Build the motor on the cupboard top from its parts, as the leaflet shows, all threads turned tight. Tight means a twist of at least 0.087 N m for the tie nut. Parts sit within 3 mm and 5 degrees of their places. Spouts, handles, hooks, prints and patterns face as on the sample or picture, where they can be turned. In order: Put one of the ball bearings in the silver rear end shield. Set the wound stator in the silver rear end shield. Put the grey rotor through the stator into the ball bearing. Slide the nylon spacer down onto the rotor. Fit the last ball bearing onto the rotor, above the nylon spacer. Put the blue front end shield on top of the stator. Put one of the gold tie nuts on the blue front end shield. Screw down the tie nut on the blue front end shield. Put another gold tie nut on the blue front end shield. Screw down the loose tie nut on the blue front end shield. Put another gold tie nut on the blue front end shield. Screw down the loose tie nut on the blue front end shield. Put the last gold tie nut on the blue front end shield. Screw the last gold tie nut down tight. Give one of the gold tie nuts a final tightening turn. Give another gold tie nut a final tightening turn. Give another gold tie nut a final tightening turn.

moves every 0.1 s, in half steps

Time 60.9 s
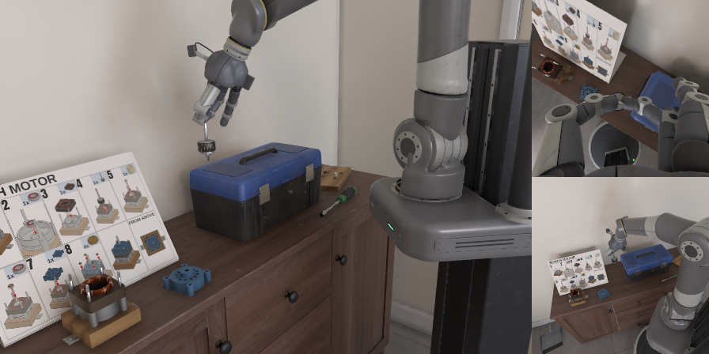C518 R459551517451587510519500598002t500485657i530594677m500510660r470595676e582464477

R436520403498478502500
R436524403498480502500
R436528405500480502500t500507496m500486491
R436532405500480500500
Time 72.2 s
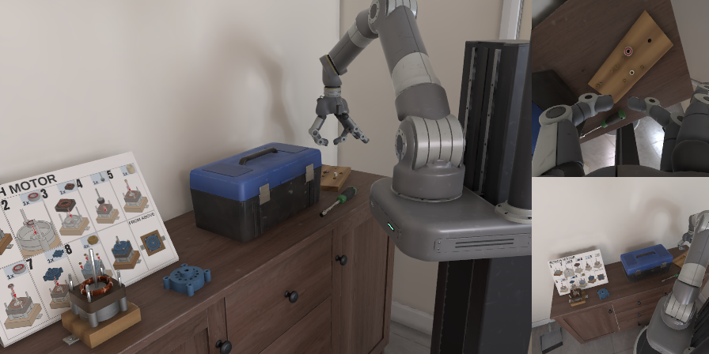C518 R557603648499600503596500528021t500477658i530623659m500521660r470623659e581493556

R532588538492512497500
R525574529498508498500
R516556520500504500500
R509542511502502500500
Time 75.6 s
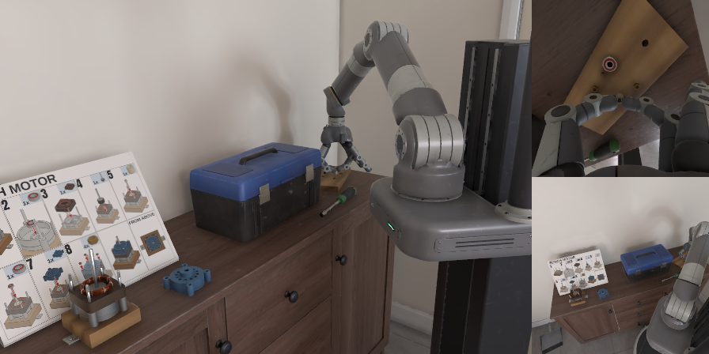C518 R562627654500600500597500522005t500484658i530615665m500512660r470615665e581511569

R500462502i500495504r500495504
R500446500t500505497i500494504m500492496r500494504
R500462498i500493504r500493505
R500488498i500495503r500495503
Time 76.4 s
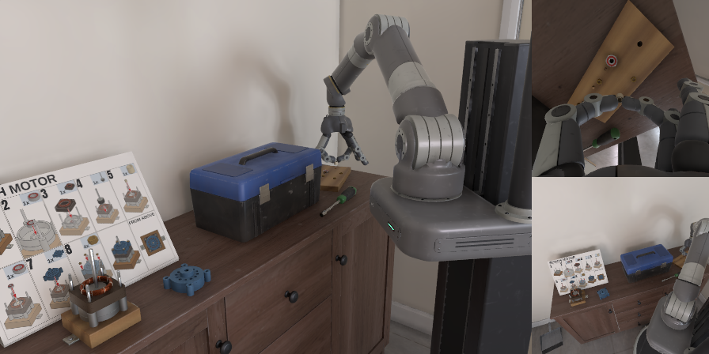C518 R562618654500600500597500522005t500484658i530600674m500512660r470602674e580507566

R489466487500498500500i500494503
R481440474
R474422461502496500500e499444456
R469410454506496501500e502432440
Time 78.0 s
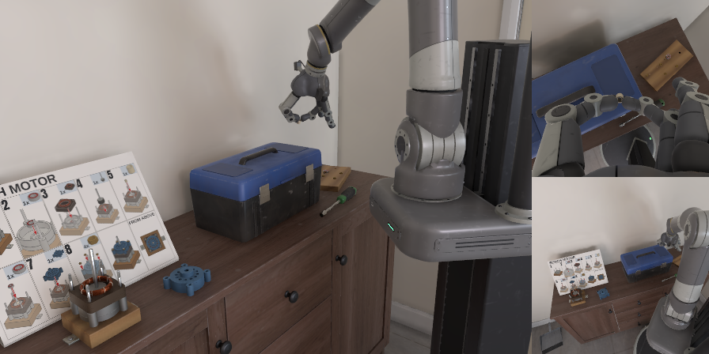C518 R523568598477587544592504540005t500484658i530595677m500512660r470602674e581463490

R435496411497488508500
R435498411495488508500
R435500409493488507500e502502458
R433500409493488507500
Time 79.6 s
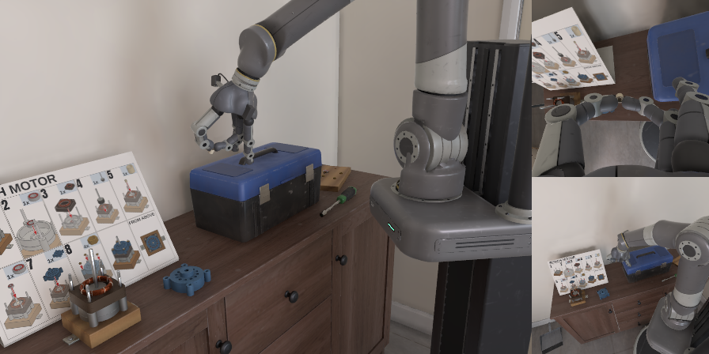C518 R464568516454588513571528565005t500484658i530595677m500512660r470602674e580464478

R436508417489490489500
R440510423490492485500
R443510428492492483500
R445512432494492481500e415530586
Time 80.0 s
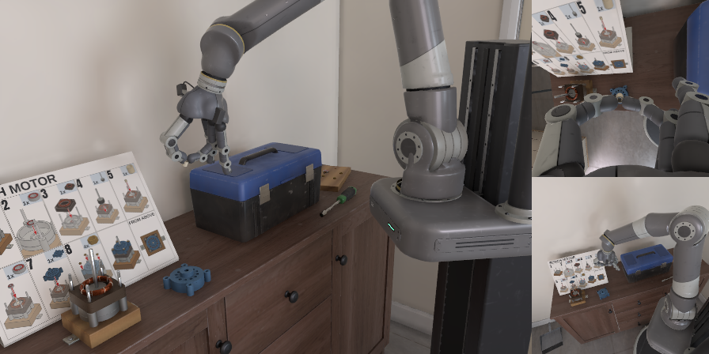C518 R451570498464593504570524568005t500484658i530595677m500512660r470602674e566466499

R447514430496492479500e404538568
R447516432496494479500
R445518428496494477500
R442518422499494476500
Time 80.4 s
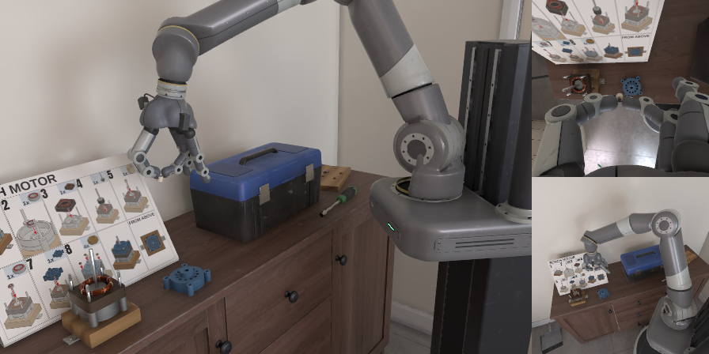C518 R439574483480598500569514571005t500484658i530595677m500512660r470602674e543476509

R436522417501494476500
R435524413500494480500
R435526411500494484500
R437526411501494490500e406580440
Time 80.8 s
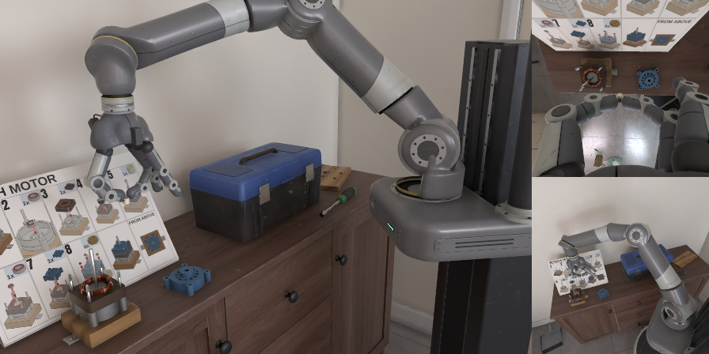C518 R425579463497600499568502574005t500484658i530595677m500512660r470602674e517493501

R442524420502496496500e426572440
R451522435500496500500
R465520452
R479522472
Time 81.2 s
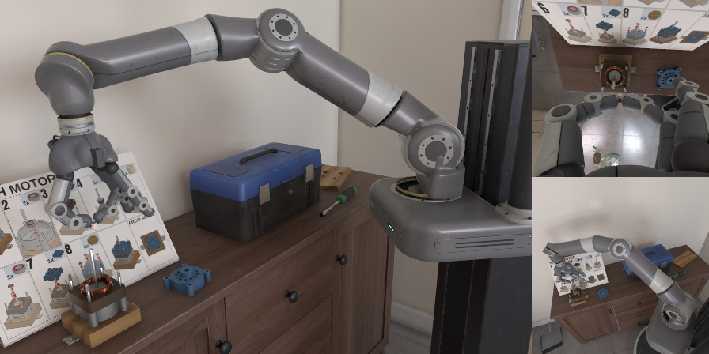C518 R414584448501600500565500576005t500484658i530595677m500512660r470602674e504507489

R489520487
R494510495
hold
hold
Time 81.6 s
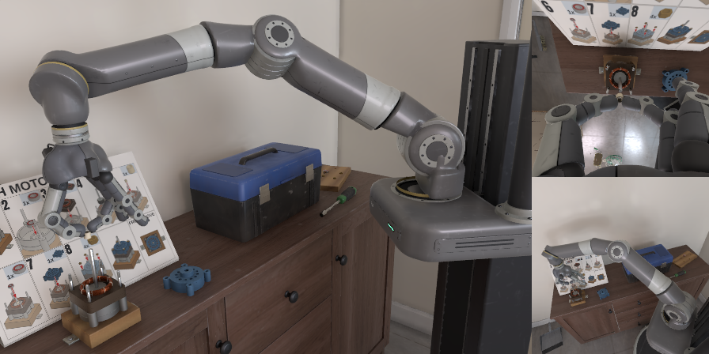C518 R413587446500600500565500576005t500484658i530595677m500512660r470602674e502509487

R502512500500500500500
R504526500
R502526500
R500516500
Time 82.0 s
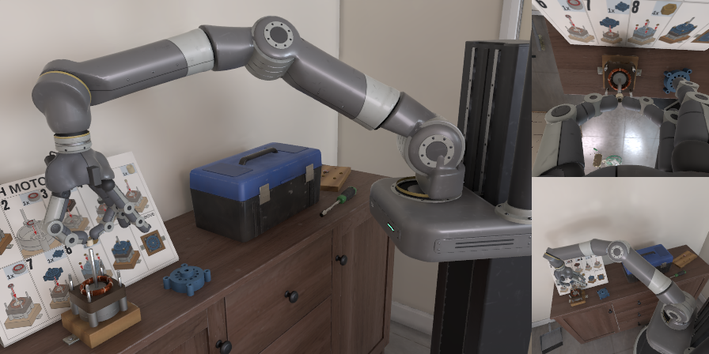C518 R413592446500600500565500576005t500484658i530595677m500512660r470602674e502509488

R500506500
R500502500
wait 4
R500500498
hold
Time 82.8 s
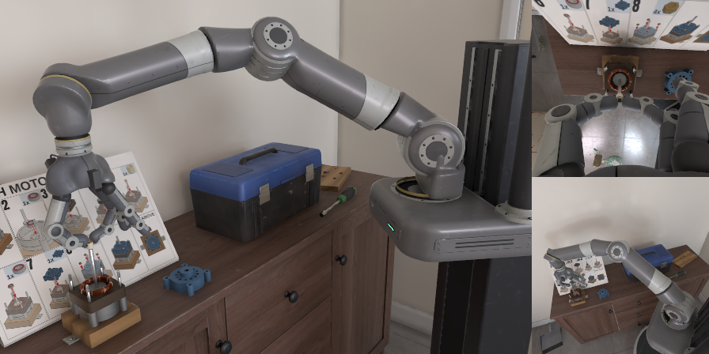C518 R413593446500600500565500576005t500484658i530595677m500512660r470602674e502510488

R500500500
hold
hold
R500504500
R500508500
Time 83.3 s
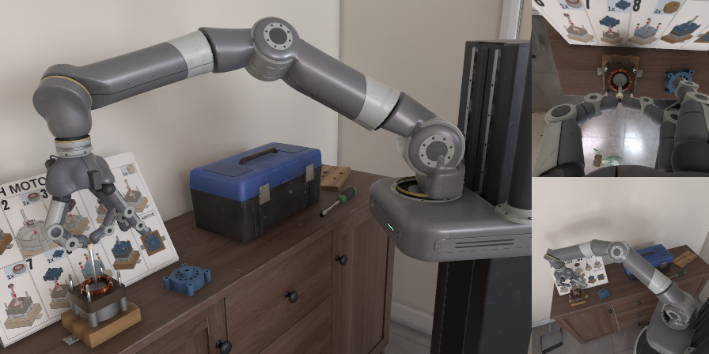C518 R413593446500600500565500576005t500484658i530595677m500512660r470602674e502510488

R500510500
R500508500
hold
hold
hold
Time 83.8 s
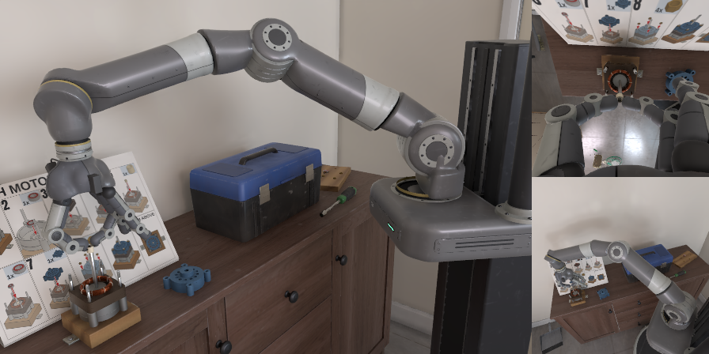C518 R413595446500600500565500576005t500484658i530595677m500512660r470602674e501510488

R500518500
R500534500
R500542500
R500540500
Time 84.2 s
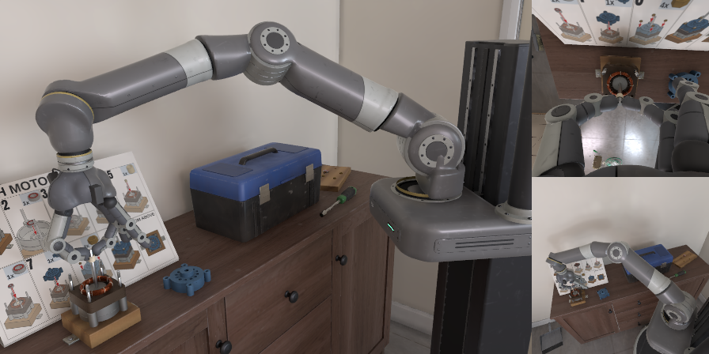C518 R413601446500600500565500576005t500484658i530595677m500512660r470602674e500512488

R500540502e489518507
R500540502e487520511
R500538500
R500532500500500500500
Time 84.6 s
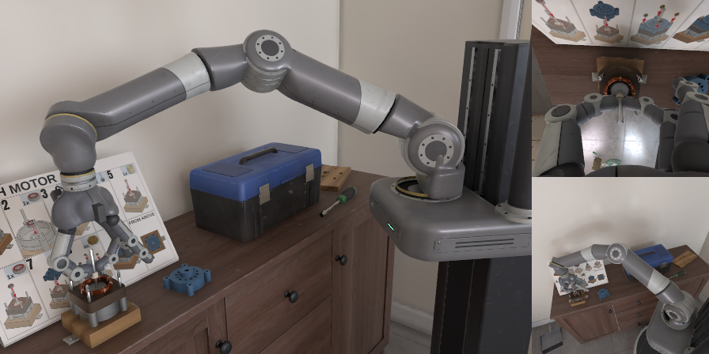C518 R413609446500600500565500576005t500484658i530595677m500512660r470602674e498516490

R500526500
R500518500
R500508500
hold
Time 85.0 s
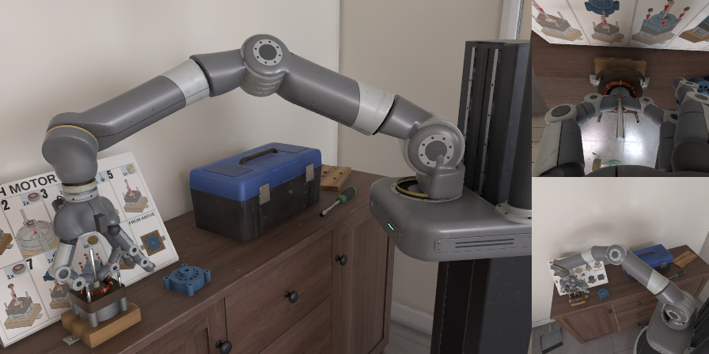C518 R413613446500600500565500576005t500484658i530595677m500512660r470602674e497518490

hold
Rt500502499m500496498r500503498
Rt500499500m500499500r500501500
Rt500498500m500502500
Rt500497500m500503500
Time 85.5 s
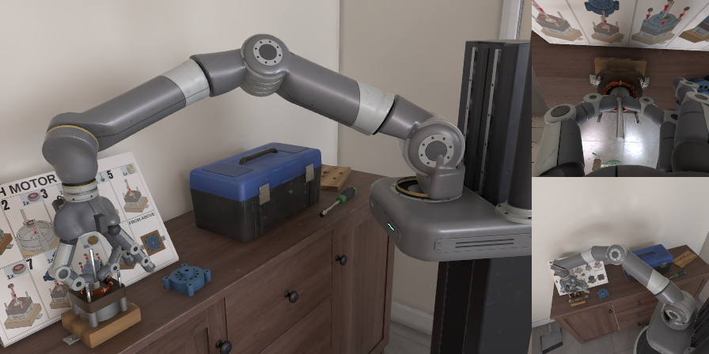C518 R413613446500600500565500576007t500483658i530595677m500513660r470602674e497518490

Rt500496500m500505500r500501500
Rt500496500i500509496m500506500r500506496
Ri500517491r500512492
Ri500522486r500516488
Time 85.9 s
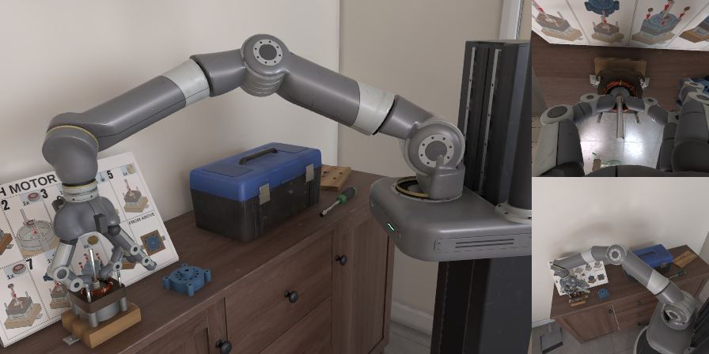C518 R413613446500600500565500576017t500479658i530607671m500519660r470609670e497518490

Ri500518487r500514490
Ri500513490r500507495
R500492502i500508494r500505496
R500478502r500505495
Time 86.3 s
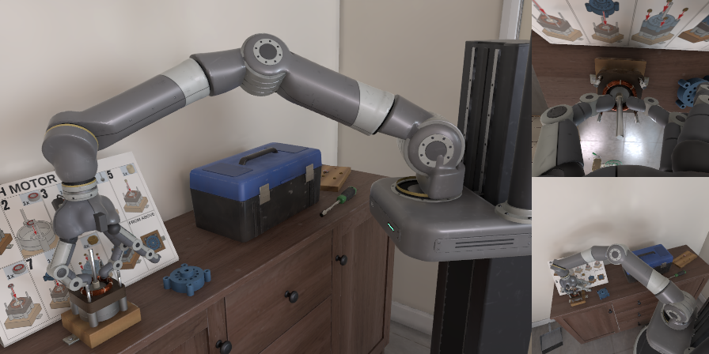C518 R413612446500600500565500576018t500478658i530623658m500520660r470619662e498517490

R500452500i500502498r500505496
R500426500r500505496
R502410500
R502406498
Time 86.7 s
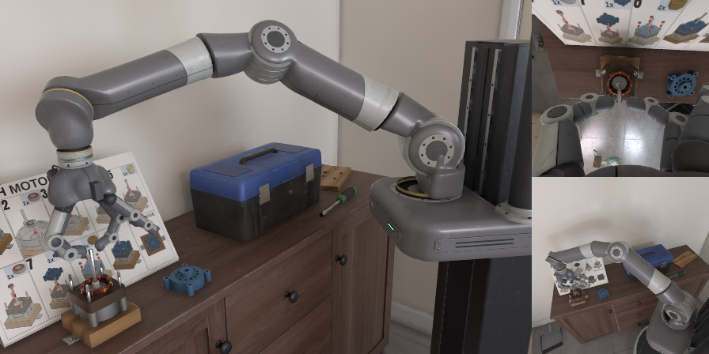C518 R413595446500600500565500576018t500478658i530624657m500520660r470623658e501511488

R500426498r500502498e509484491
R500468500
hold
hold
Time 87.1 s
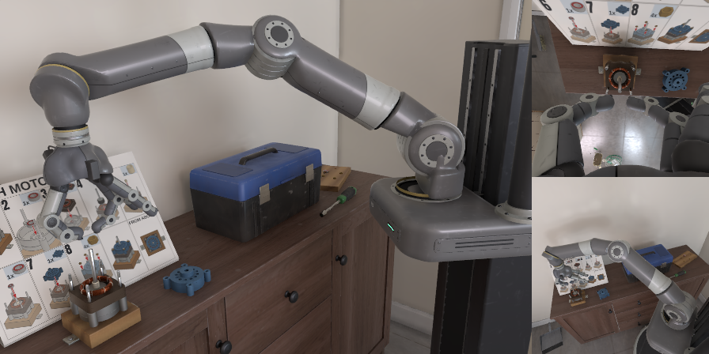C518 R413588446500600500565500576018t500478658i530624657m500520660r470625657e502509487

hold
R503484506t500495500m500505500
R510468517
R530462543500502500500
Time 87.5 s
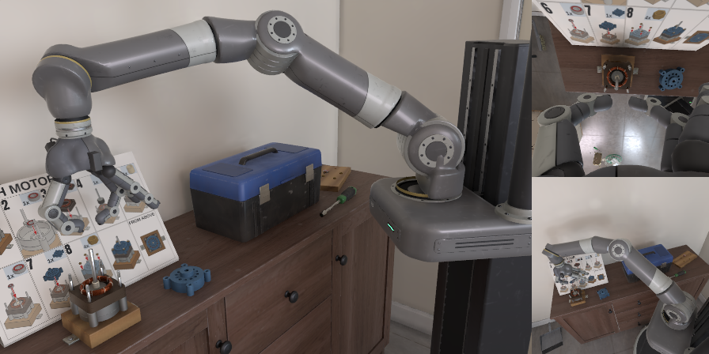C518 R415584449500600500565500576026t500475658i530624657m500524660r470625657e504507488

R545464569500506500500
R555464586500508504500
R561464591499508508500e581426571
R563464593499508514500
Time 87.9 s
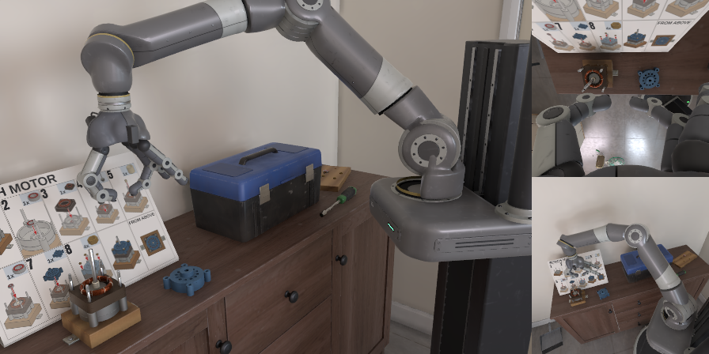C518 R427576468494600500570504572028t500474658i530624657m500525660r470625657e519491502

R563468593498508518500
R561470589500508522500
R558472582501510524500
R554478576502510522500e611446492
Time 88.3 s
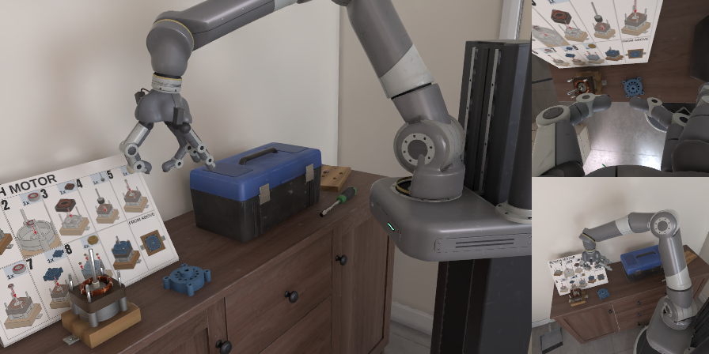C518 R440570487476597501573518566028t500474658i530624657m500525660r470625657e545475508

R553482574502508520500e605456477
R551482574504508521500e599462456
R553482574506510521500
R554484576506512521500
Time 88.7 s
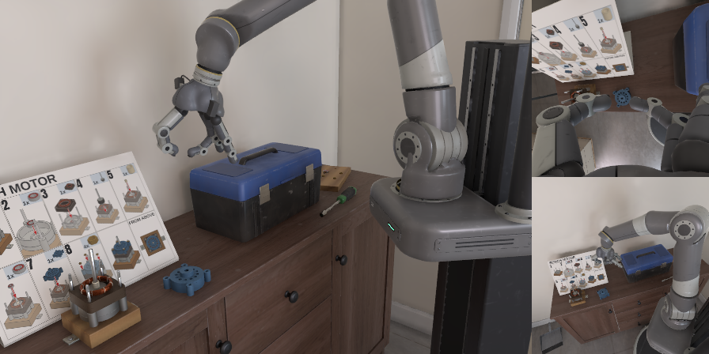C518 R451566504460591506573528562028t500474658i530624657m500525660r470625657e568466498

R556486584506512517500
R561488591509514513500
R563490593507514509500
R562492595506516503500
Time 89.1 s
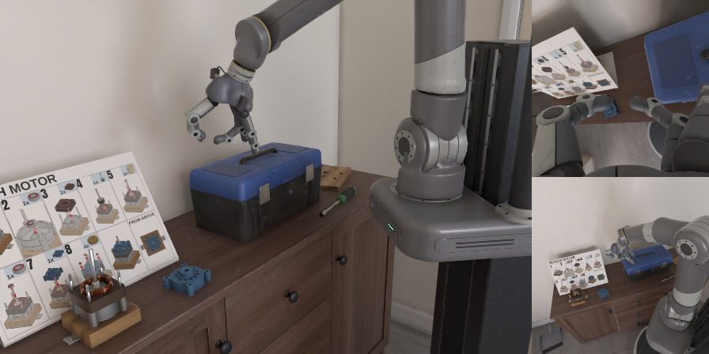C518 R465563525453587515577532556028t500474658i530624657m500525660r470625657e579464477

R560496597506516499500
R562500595506516497500
R562498595506516497500
R562500595507516495500
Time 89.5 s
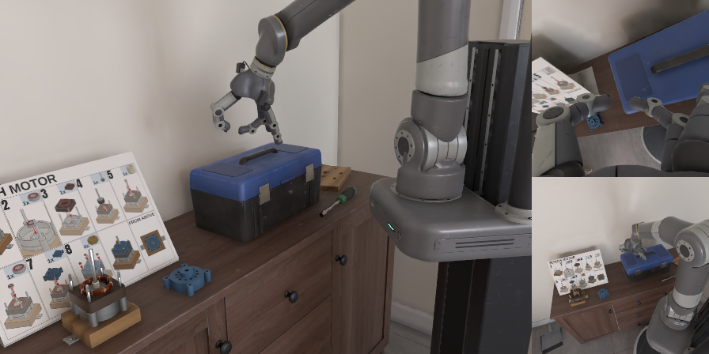C518 R479563547456586525583529547028t500474658i530624657m500525660r470625657e581464474

R562502597507518495500
R562500595507518495500
R562500595507516495500
R560500595504516496500
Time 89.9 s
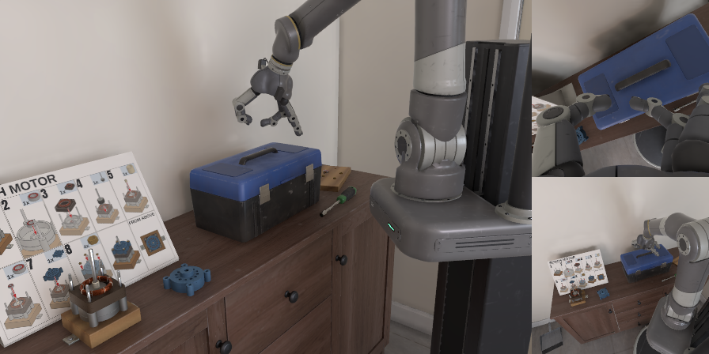C518 R493563568463587533589524538028t500474658i530624657m500525660r470625657e580464478

R560500597504518496500
R562502597505518494500
R560508595505516494500
R560516595504516496500
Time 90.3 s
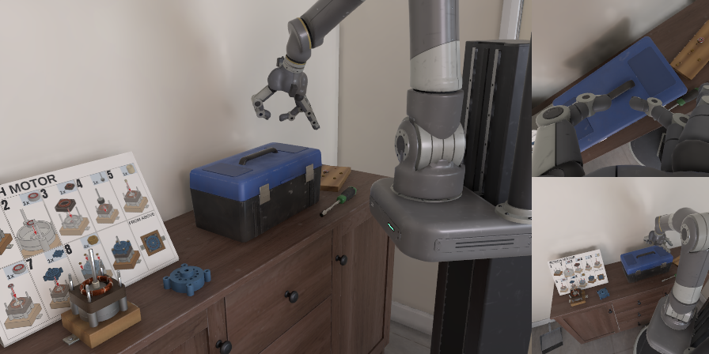C518 R505564587469587539594520528028t500474658i530624657m500525660r470625657e579463488

R561526593502516496500
R559534591501516494500
R557542590497514492500
R553546588491514491500e506520597
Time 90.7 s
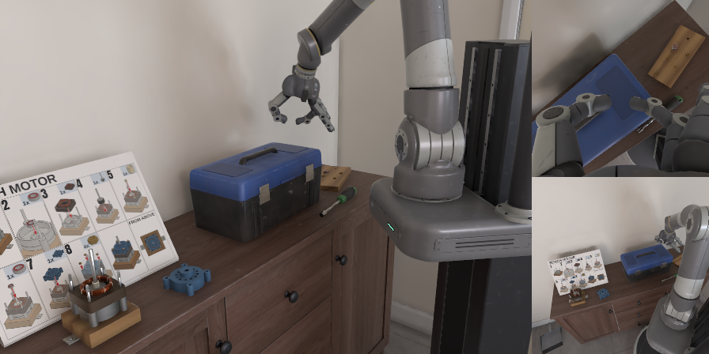C518 R520572610479589540597516516028t500474658i530624657m500525660r470625657e579465504

R553552588485514490500
R553556588479514488500
R548560583475512487500
R548564581475512487500
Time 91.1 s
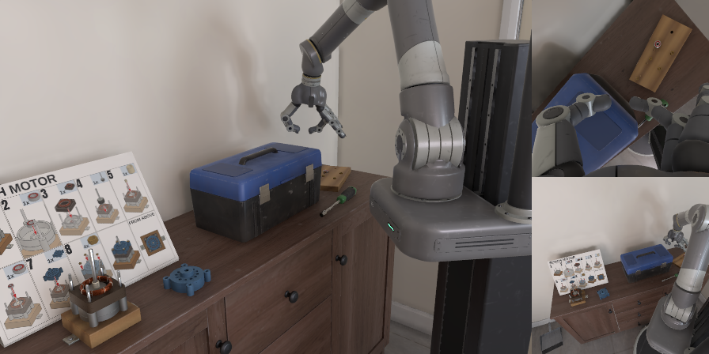C518 R532586629491596525600509504028t500474658i530624657m500525660r470625657e579474530

R550566582475512489500
R548568581475510491500
R548570579477510492500e499594606
R548570579479510494500
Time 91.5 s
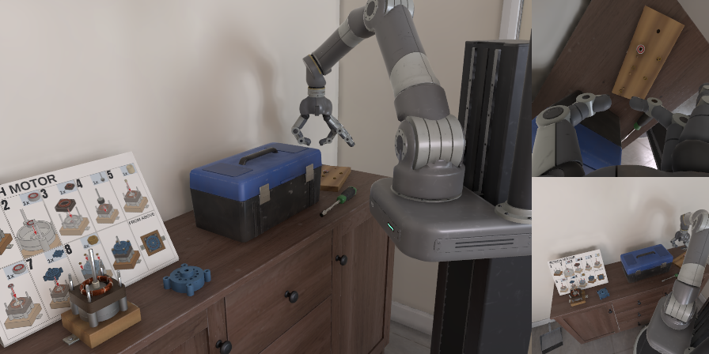C518 R543601647499600506600501494028t500474658i530624657m500525660r470625657e578493555

R548568577486508497500
R546568575492508497500
R542562565498506500500
R533554554502504500500
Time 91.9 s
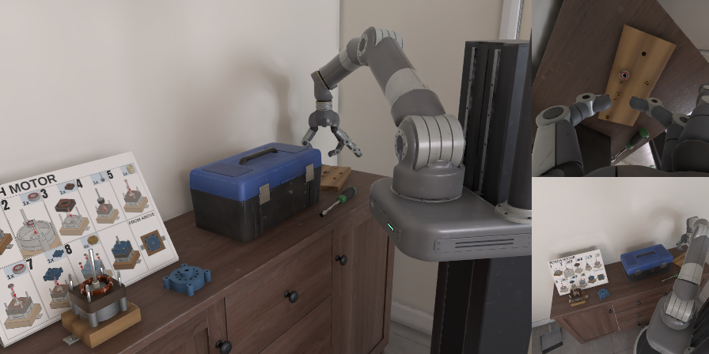C518 R553616662500600499599499489028t500474658i530624657m500525660r470625657e577515571

R523542535502504500500
R510534517
R505522509
hold
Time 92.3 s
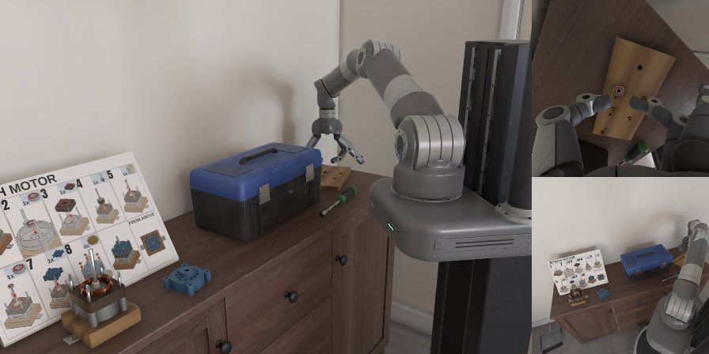C518 R555623666500600499599500488028t500474658i530624657m500525660r470625657e577524575

R500500500
hold
hold
R498514498
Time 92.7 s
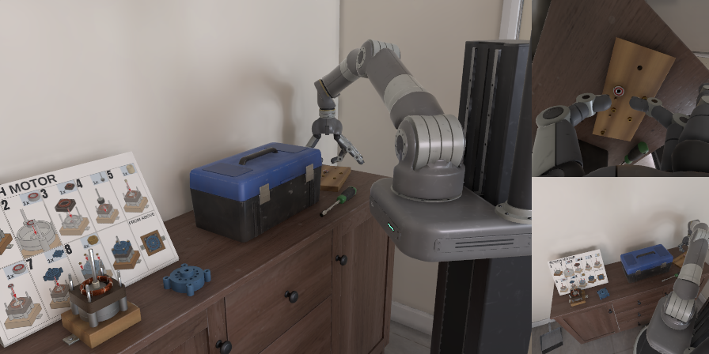C518 R555623666500600500599500488028t500474658i530624657m500525660r470625657e577523575

R496532498502500500500
R496536498
R498524500
R500514500
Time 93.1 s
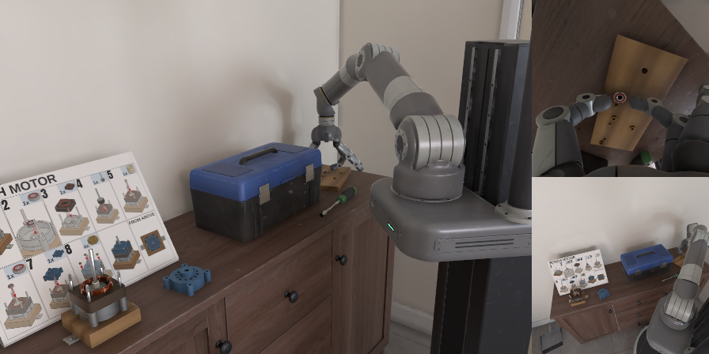C518 R555630666500600500599500488028t500474658i530624657m500525660r470625657e577526576

R500512500
R500510500
hold
hold
Rt500504500m500498500
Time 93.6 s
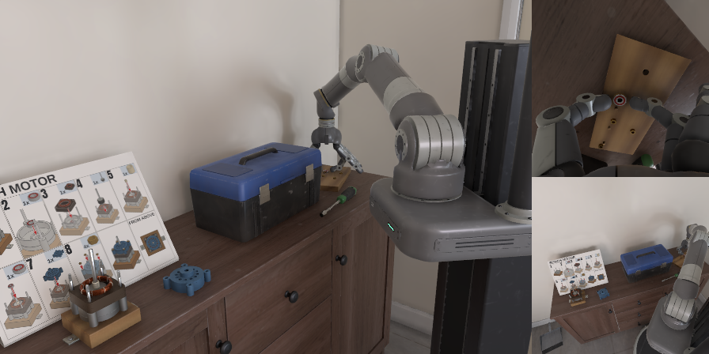C518 R555631666500600500599500488028t500474658i530624657m500525660r470625657e577527576

Rt500507500m500495500
Rm500495500
Rm500495500
Rt500503500m500495500
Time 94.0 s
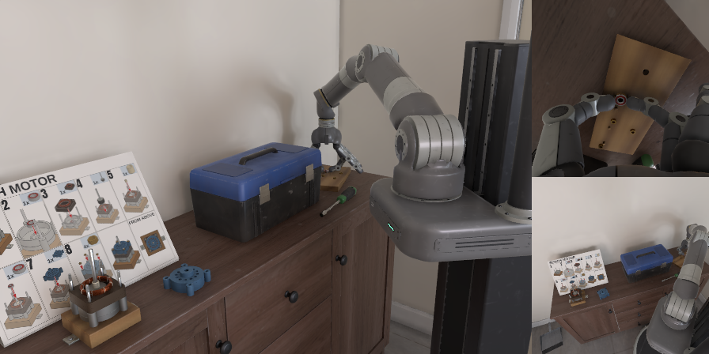C518 R555631666500600500599500488016t500480658i530624657m500519660r470625657e577527576

Rm500495500
Rt500499499m500498499
Rt500501498i500497503m500496497r500496503
Ri500493506r500493506
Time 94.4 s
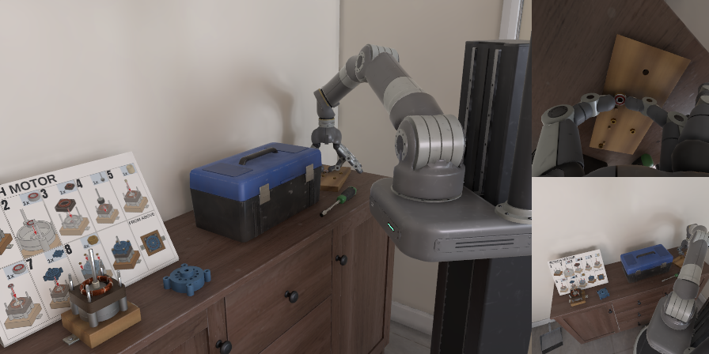C518 R555631666500600500599500488014t500480658i530623658m500517659r470622659e577527576

R500496500t500503498i500493506m500496498r500493506
R500488500i500492506m500495499r500492506
R500482500t500504499i500492506m500495499r500492506e508492497
R500480498i500492506m500494498r500492506
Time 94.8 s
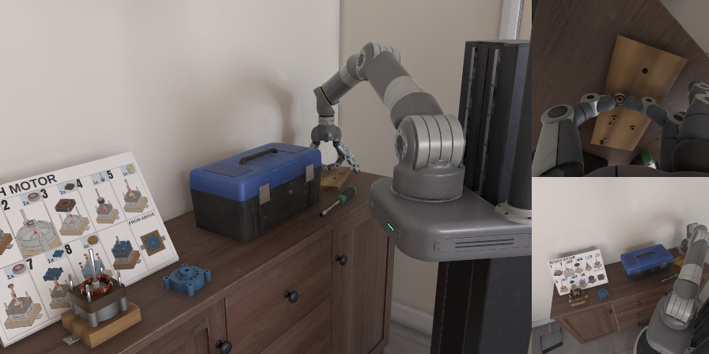C518 R555629666500600501599500488013t500480658i530613666m500516660r470613666e578526576

R502466498t500505498i500492505m500493497r500492505
R500448500t500505498i500492505r500492505
R498456500i500492504m500492496r500492505
R500482500i500492504r500492504
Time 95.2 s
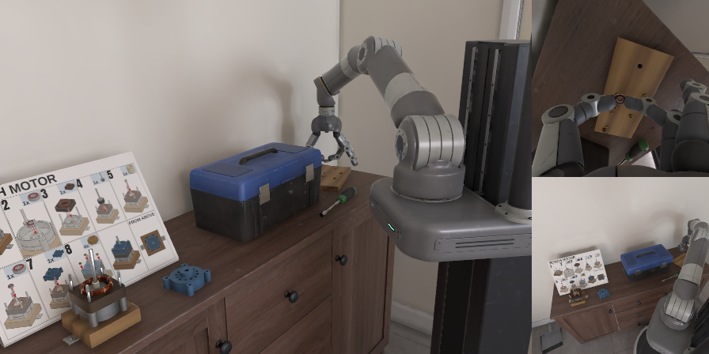C518 R555620666500600501599500488013t500480658i530603672m500516660r470603672e578521574

R500498500i500493504r500494503
Ri500493503r500496502
Rr500495502
R495490491
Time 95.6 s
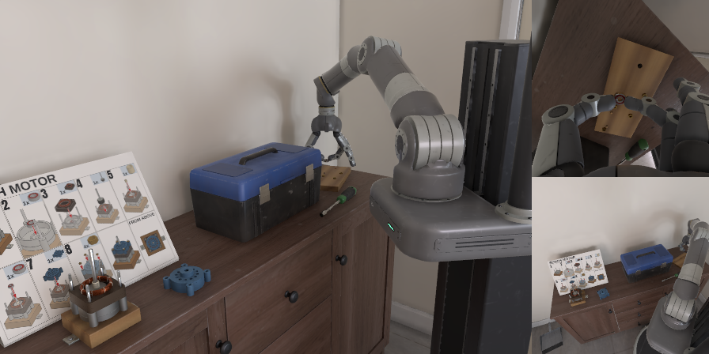C518 R555620666500600500599500488013t500480658i530595676m500516660r470596676e578521574

R488476483
R478456463500498500500
R465442446500494500500
R457432433504492500500
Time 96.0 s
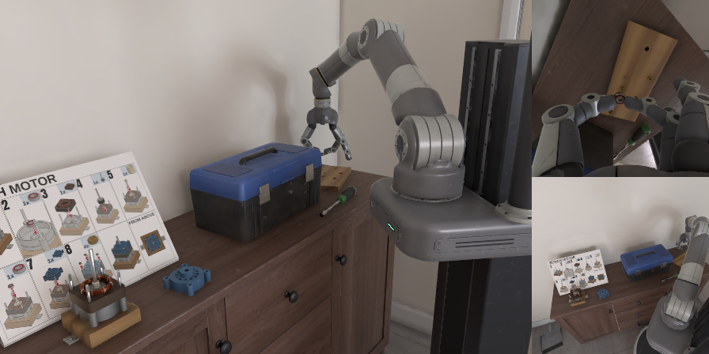C518 R548610656500600501600500491013t500480658i530595676m500516660r470595676e577510568

R454428425508492501500e505404432
R454426423514492503500
R454426423519492506500
R452426421523490508500
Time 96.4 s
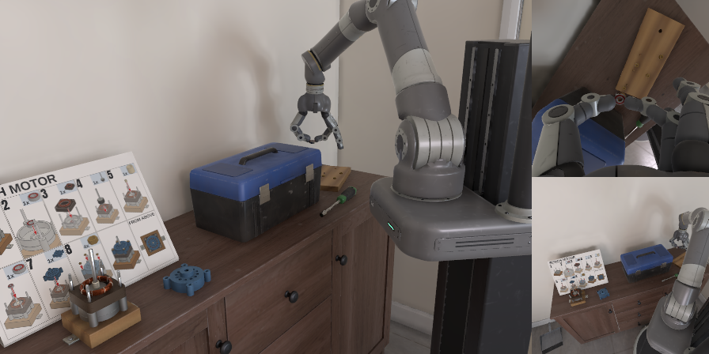C518 R538593639496599515600504498013t500480658i530595676m500516660r470595676e578488550

R452428419523490508500
R454430419525490511500
R452432419525488511500
R450436416523488512500
